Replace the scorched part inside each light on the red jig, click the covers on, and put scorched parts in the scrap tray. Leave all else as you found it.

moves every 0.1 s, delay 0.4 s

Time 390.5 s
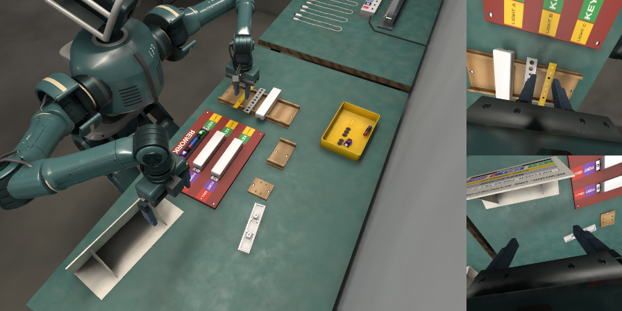C552 R463676350499600500557501582110e391639342 L510714487500600499413500549032e509656560

hold
hold
L500500499
L500502499
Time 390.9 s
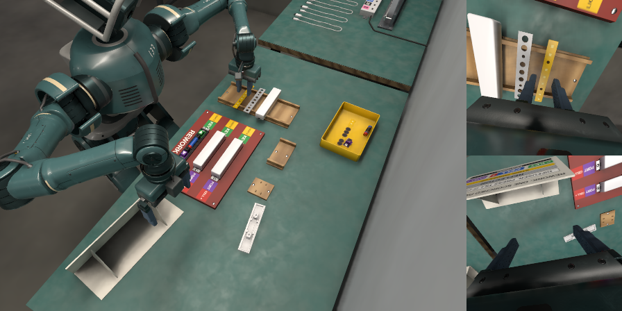C552 R463676350499600500557501582110e391639342 L512721497500600500413500550032e499662571

L500507500500501500500
L500512501
L500513501
L500510500
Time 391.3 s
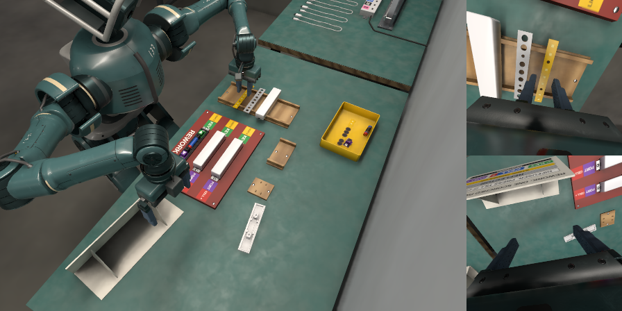C552 R463676350499600500557501582110e391639342 L512721497500600500413500549032e499662571

L500505500
L500502500
hold
hold
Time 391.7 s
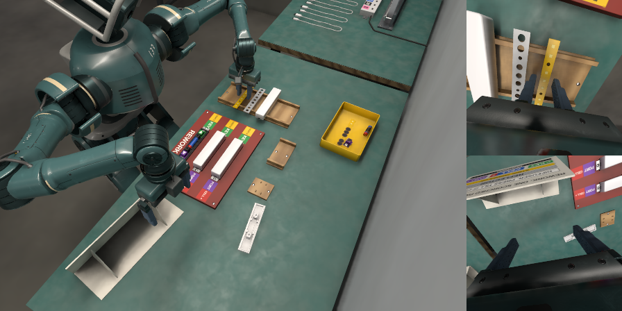C552 R463676350499600500557501582110e391639342 L512726497500600500413500550032e499663571

L500500500500500500481
hold
hold
hold
hold
